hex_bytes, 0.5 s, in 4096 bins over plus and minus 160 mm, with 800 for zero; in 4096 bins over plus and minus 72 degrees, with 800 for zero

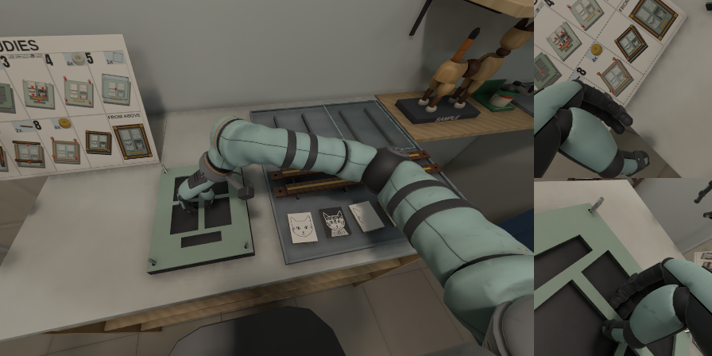R -136 422 227, -2 100 2, -96 -2 -26, 11, tips 13 27 104, 20 51 105, 5 50 106. L -506 329 171, 0 100 0, -5 0 -100, 30, tips 12 -18 104, 17 -61 105, 4 -61 105. Base. Head -12 42. Camera 450, 3 80 60, 100 -4 0

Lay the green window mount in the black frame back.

7F98096C980A7F882CA127F978F80180286D8018018838028008008008008008009E8800800800800800800800800800800800800800800
